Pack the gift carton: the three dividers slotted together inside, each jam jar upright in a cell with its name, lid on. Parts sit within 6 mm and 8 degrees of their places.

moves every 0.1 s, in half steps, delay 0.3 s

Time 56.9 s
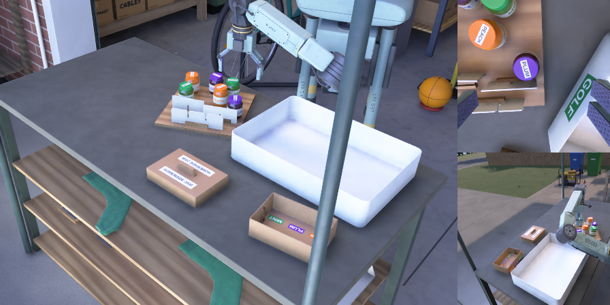C535 R513694639500600500595500468120e583668593

hold
R500494500
R500480500e500482500
R500464500e500464500
R500454500e500454500
R500454500e500456500
R500458500e500458500
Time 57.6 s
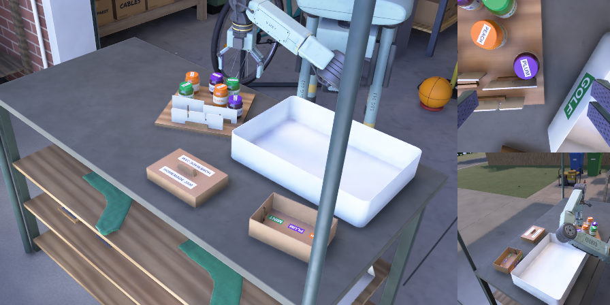C535 R513689639500600500595500468120e583664593

R500468500e502462498
hold
hold
hold
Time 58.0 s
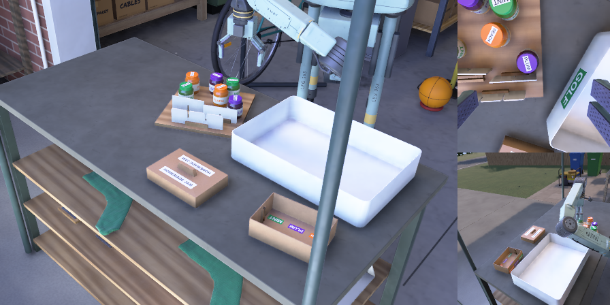C535 R513680639500600500595500468120e583654593

hold
hold
B501500500
B509504500
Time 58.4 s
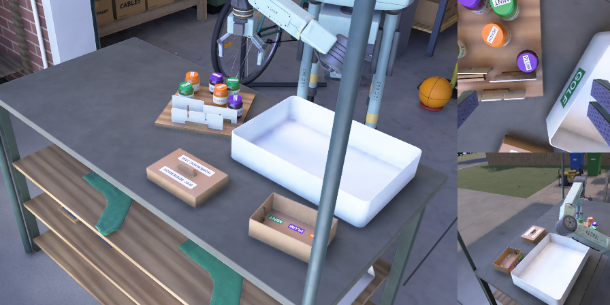C535 R513680639500600500595500468120e583654593

B522510500
B536515500
B545519500
B547520501
B540517501
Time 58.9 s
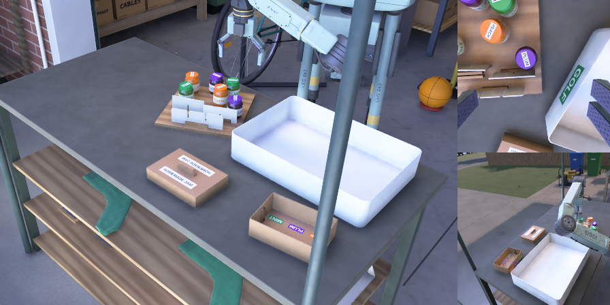C535 R514680633500600500595500468120e584654584

B529512500
B512505500
hold
hold
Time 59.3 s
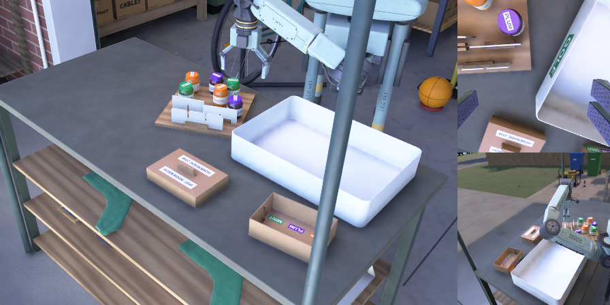C535 R516680610500600500595500469120e585654565

hold
hold
hold
hold
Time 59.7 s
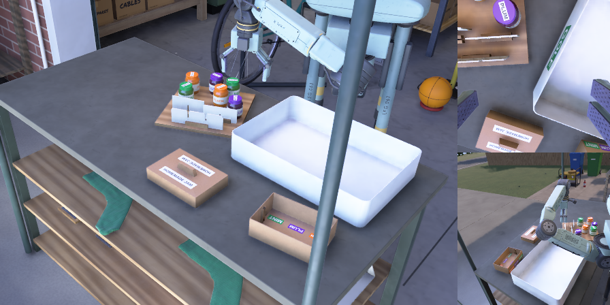C535 R516680611500600500595500469120e585654565

R486510505500486500460
R472518509500470500460
R466520511500464500460
R468520511500464500460e474500507
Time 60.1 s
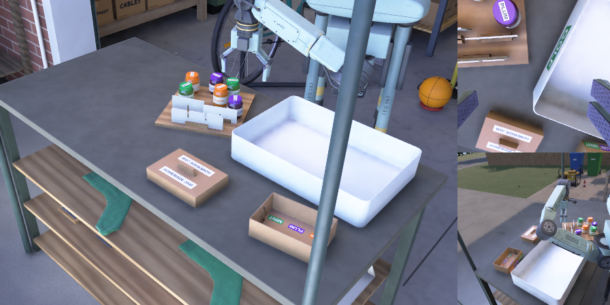C535 R515680610500600500595500470120e585654565

R468522511500464502460e466514501
R466524511500464502460e470510505
R466522511500464500460e474500511
R467520513500464500460e470506509
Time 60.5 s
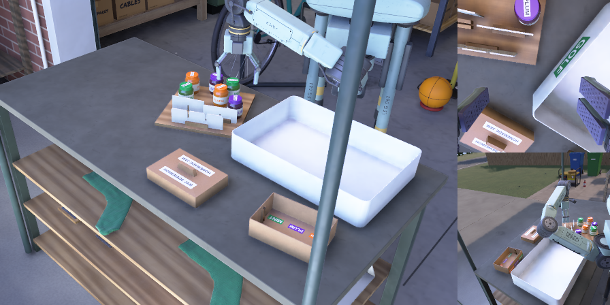C535 R509685613500600500600500496093e580653567

R469520513500464502460e466516503
R466524511500464502460e470512505
R466524511500464500466e474502511
R466522511500464500500e470508509
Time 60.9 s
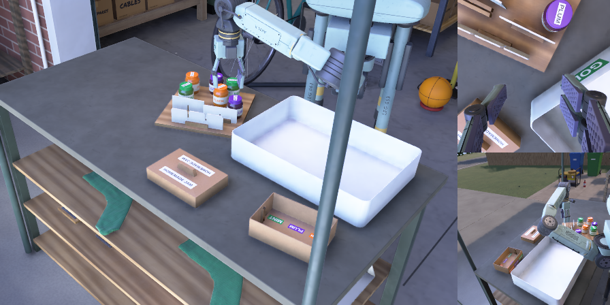C535 R500691616500600500596500527051e573655569

R468520511500464500500e466520505
R468522511500464502500e470516507
R470524511500466502500
R470522511500466500500
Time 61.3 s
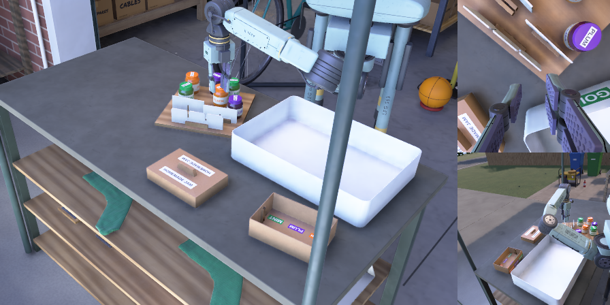C535 R493695618501600500585499552017e566657571

R470522509500464500500
R472524509500464500500e474514509
R472524509500464502500e470528503
R472528509500464502500e474522505
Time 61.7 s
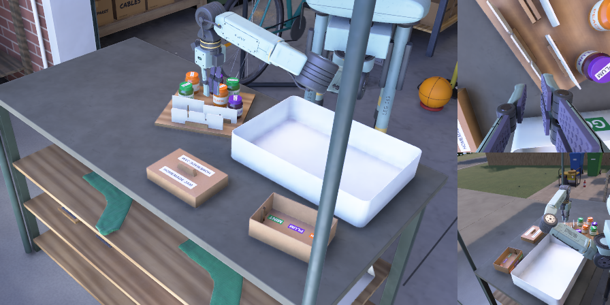C535 R486701621501600500568500573018e561658574

R476528509500464500500e482508509
R480528509500464500500e482504511
R484528507500466500500
R488528505500470502500
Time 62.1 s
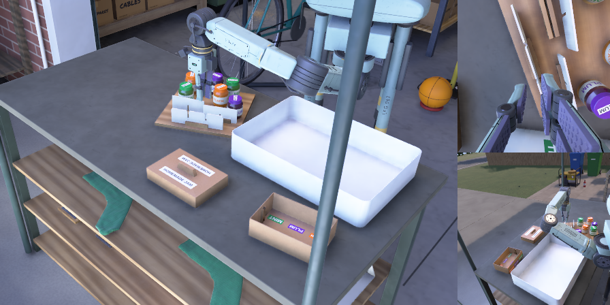C535 R481706623500600500549500587018e555662575

R494518500500482502500
R498506500500494500500
hold
hold
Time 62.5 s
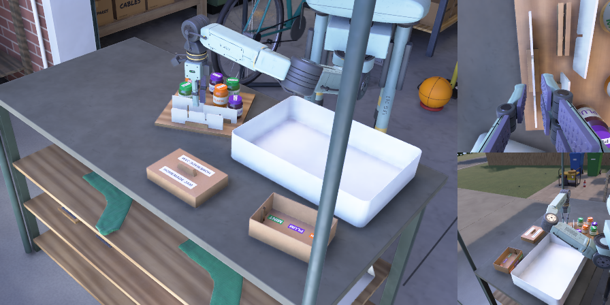C535 R478712624500600500526500597018e554663576

R500522500
R500544500500500502500
R500552500
R500546500500500500483
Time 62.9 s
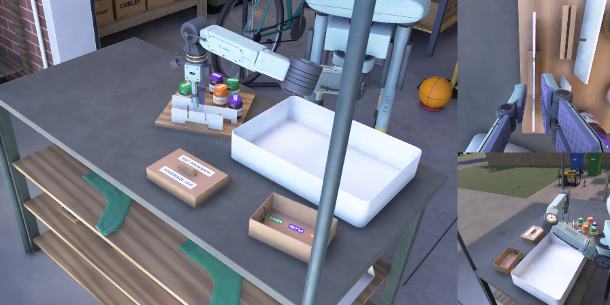C535 R478714624500600500525500597018e553664576

R500530500
R500512502
hold
R500500500
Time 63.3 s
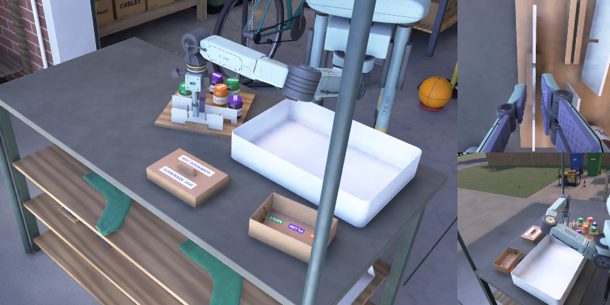C535 R478723624500600500525500597014e553667574

hold
hold
R500476500
R502446498500502500500
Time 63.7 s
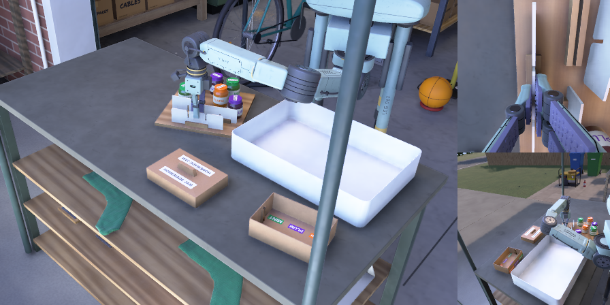C535 R478724624500600500525500597002e553668574

R507420488500504500500
R515410473498506500500
R526414451500508498500
R537432432500508498500
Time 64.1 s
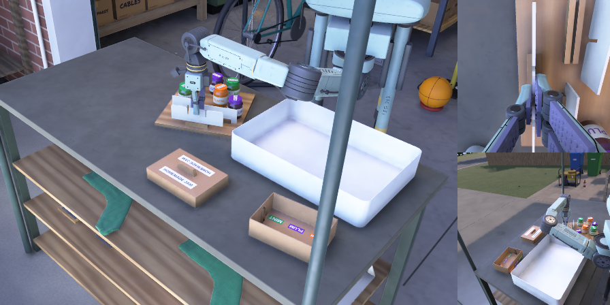C535 R479713623500600500527500596002e555663575

R544458418500506498500
R550474408500506498500
R550490406500506498500
R550498406498506498500
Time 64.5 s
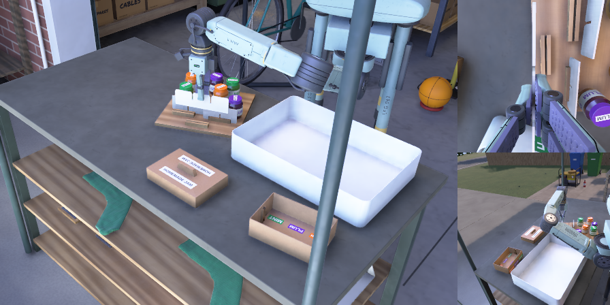C535 R485699612500600500532500595002e565658571

R552500402498506498500
R552500406500506498500
R552500406500504498500
R552500404498504498500
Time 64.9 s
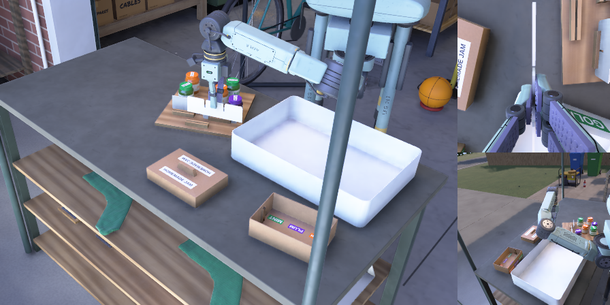C535 R497697588501600499537500593002e580660563

R552500404498506498500
R550502406498506498500
R550502406498506498500
R552500404498506498500
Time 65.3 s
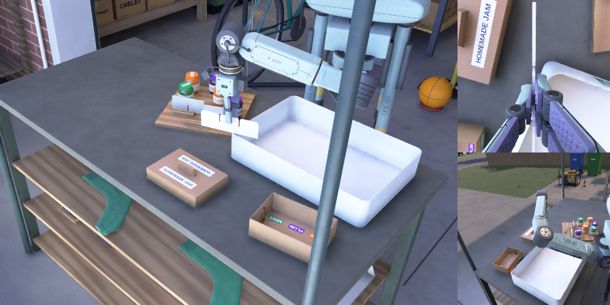C535 R509697567502600499540500592002e593663558

R552500406500506498500
R552500404e538502498
R552500404498504500500e536488504
R550500406498506500500e528490505
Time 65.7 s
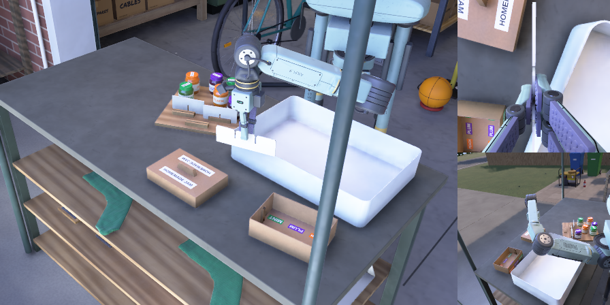C535 R518697549503600499544500590002e603666556

R550500406498506498500
R550500406498506498500
R552502404498506498500
R552506406498506500500
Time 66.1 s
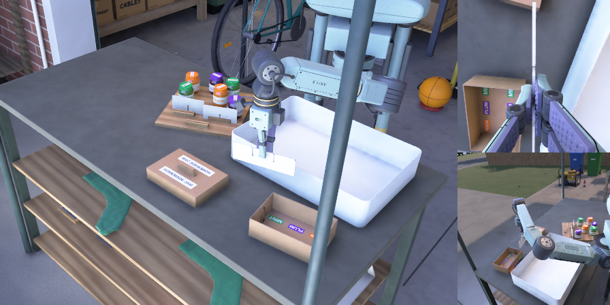C535 R530697528503600499547499588002e609665557

R546524414498506500500
R541542424498506498500
R526554449498506498500
R511552474496504498500
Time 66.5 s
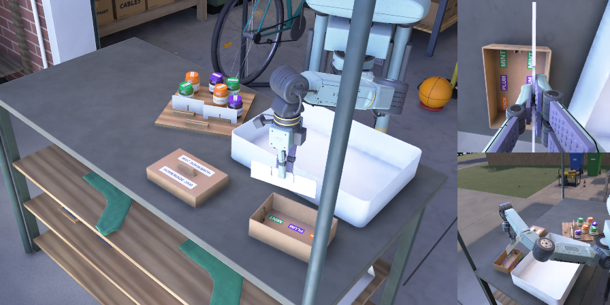C535 R541698507503600499551500586002e609668556

R502530494
R500510500
hold
hold
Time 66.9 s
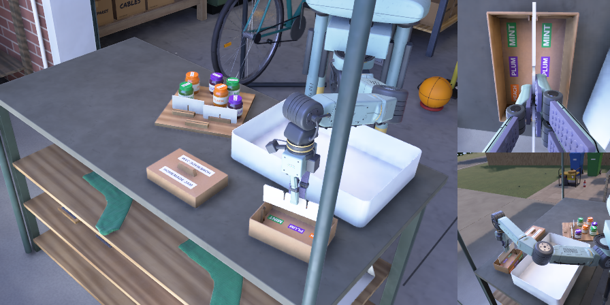C535 R546709498505600497554500584002e611672554

hold
hold
hold
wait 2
R500508500
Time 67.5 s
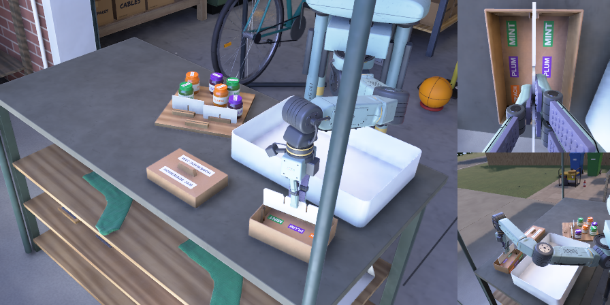C535 R546709498504600497554500584002e611672554

R498516500502502500500
R498516500
R496510502500500502500
R500508502500500504500
R502510498504500506500
R504520496504500506500
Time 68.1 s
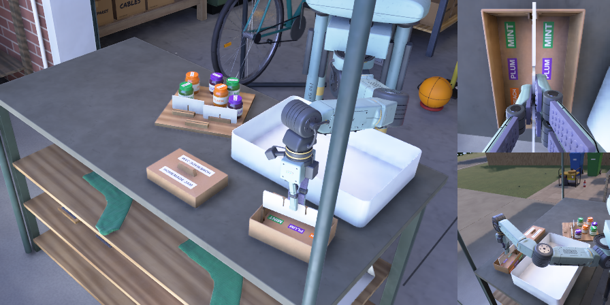C535 R545712498504600497555500584002e611674554

R504532498502500504500
R502542500
R500546500500500502500
R500542500
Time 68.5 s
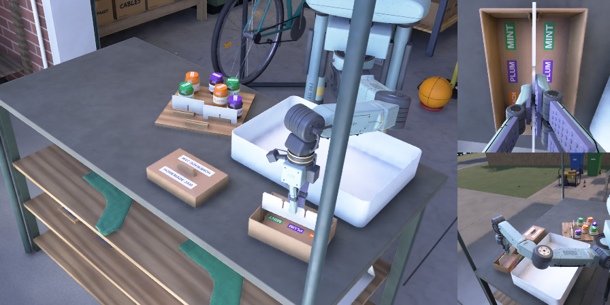C535 R546716498500600500555500584002e614677553

R500530500500500500511
R500514500
R500504500
hold
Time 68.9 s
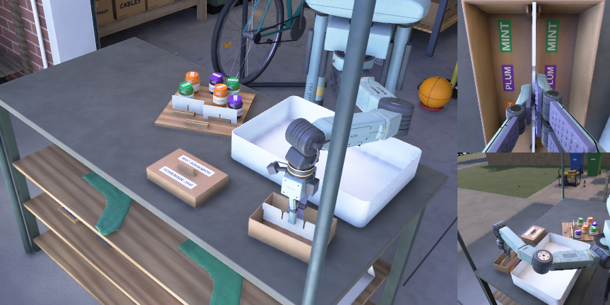C535 R546725498500600500555500584002e616681553

hold
hold
hold
R500474500
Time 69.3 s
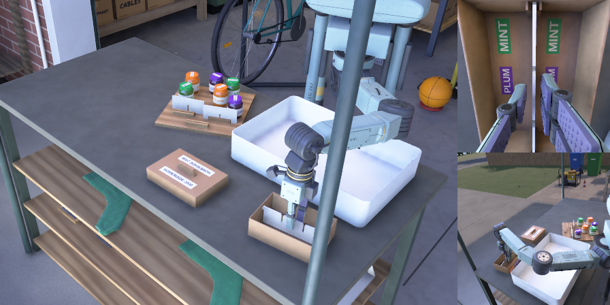C535 R546726498500600500555500584017e616682553

R498444504500498500500
R489426524500496500500
R476424549500496500500
R465442572500496500500
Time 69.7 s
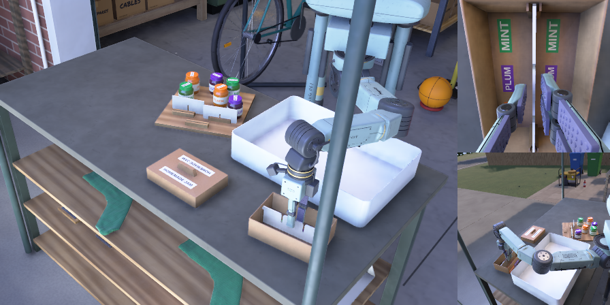C535 R546720498500600500554500584017e615679553

R458464586502494500500
R454482594502494500500
R454492596500496500500
R452498598500496500500
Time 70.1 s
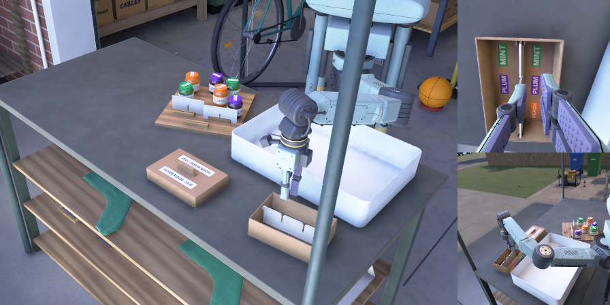C535 R538707515500600500551500586017e614672555

R452500598502494500500
R454500596
R452500596502496502500
R452500594502496502500
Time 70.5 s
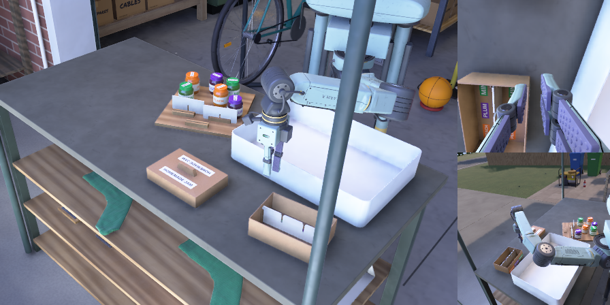C535 R528706536500600499548501588017e613669556

R452500598502496500500
R454500596502496500500e456492502
R452500598502496500500e452492504
R454502594500496500500e448486508
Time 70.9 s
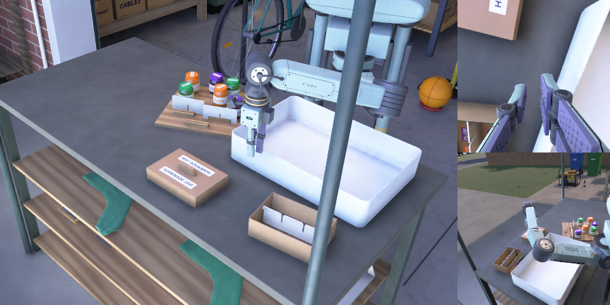C535 R517706557500600500545500589017e607666556

R454502594500494500500e446486510
R454500596
R452500598502496502500
R454500596502496502500
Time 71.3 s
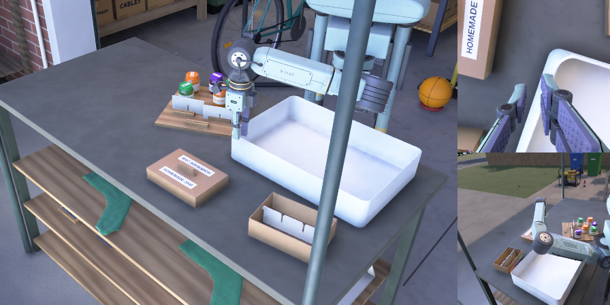C535 R507706578500600499541501591017e595664558

R452498598502496500500
R454500594500496500500e425502523
R452500596500496500500e419516524
R454500596502496502500e421508531
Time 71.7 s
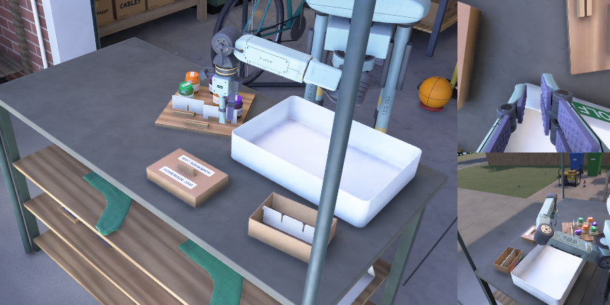C535 R497706600500600500539500592017e581660563

R452500596500494502500
R452500596
R452502598500496500500
R454506594502496500500
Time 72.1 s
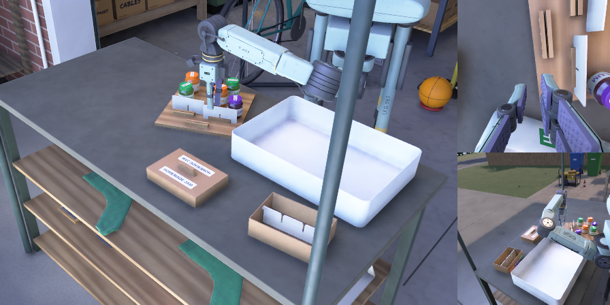C535 R488706618500600500536500593017e563661570

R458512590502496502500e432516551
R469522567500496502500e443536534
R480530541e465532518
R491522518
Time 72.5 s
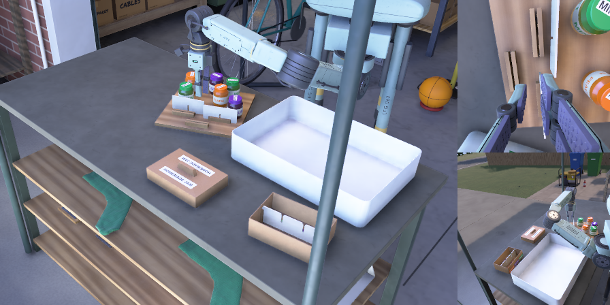C535 R477708641500600500533500595017e547661583

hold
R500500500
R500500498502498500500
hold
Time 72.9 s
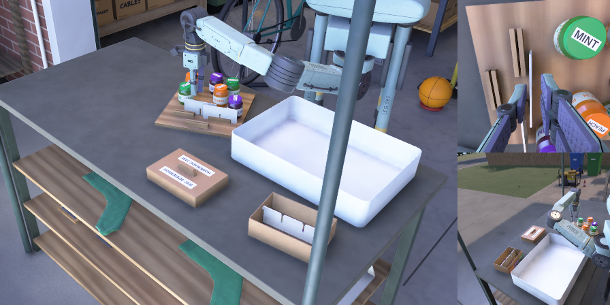C535 R476712645500600500532500595017e542665585

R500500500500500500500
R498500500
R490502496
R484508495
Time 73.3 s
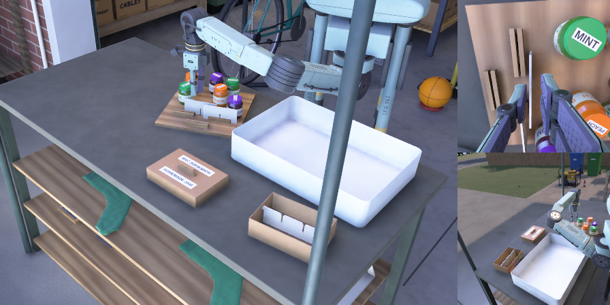C535 R476712645500600500531500595017e543665585

R488526497
R494542500
R500546500
R500544500500500500483
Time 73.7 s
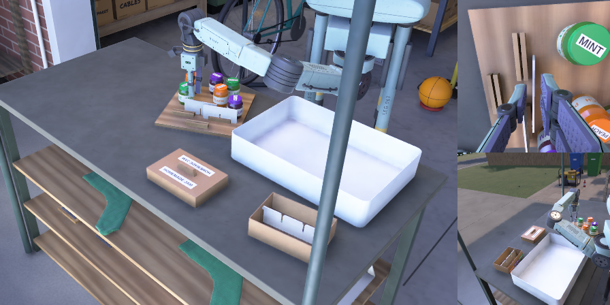C535 R473715644500600500531500595017e541667586

R500526500
R500512500
hold
hold
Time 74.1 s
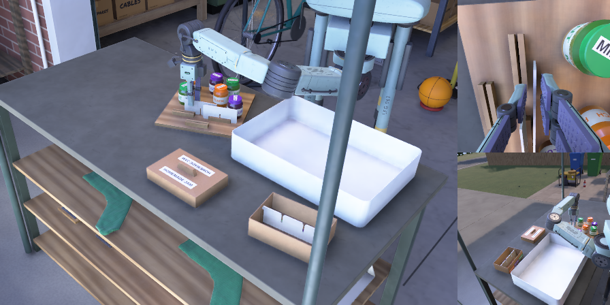C535 R473723644500600500531500595009e541670584

hold
hold
hold
R500476500
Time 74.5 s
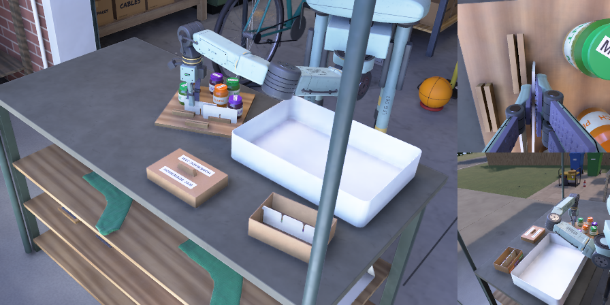C535 R473723644500600500531500595002e541671584

R500450500
R502432498500496500500
R504424490500490500500
R515424467500482500500
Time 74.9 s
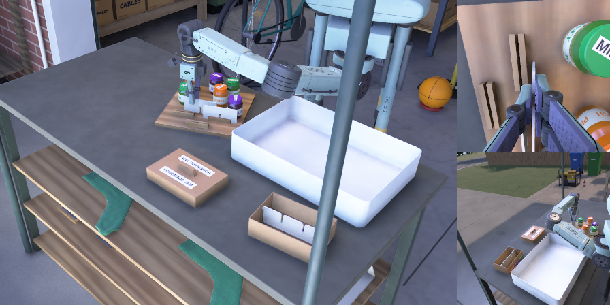C535 R473716644500600500531500595002e541668585

R525432441500474500500
R535450420500472500500
R538470410500474498500
R540486404500476498500
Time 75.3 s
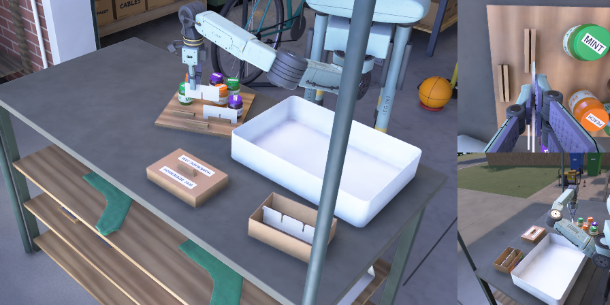C535 R476702637499600500519500598002e547660583

R542494400498478498500
R542498400498478500500
R542500400500478500500e566510457
R542500402500480498500
